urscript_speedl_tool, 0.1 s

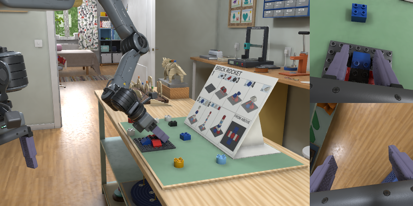R -306 301 614, 12 99 2, -54 8 -84, 94. L 28 395 1117, 66 72 22, 31 0 -95, 44. Base. Camera 1235, 0 23 97, 100 0 0

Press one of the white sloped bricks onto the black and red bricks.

speedl(in_tool([0.000, 0.000, 0.000, 0.00, 0.00, 0.00]), a=5) # right
rq_move(0) # right
speedl(in_tool([0.050, 0.007, -0.050, 0.00, 0.00, 0.00]), a=5) # left
rq_move(135) # left
set_base([0.000, 0.000, 0.00])
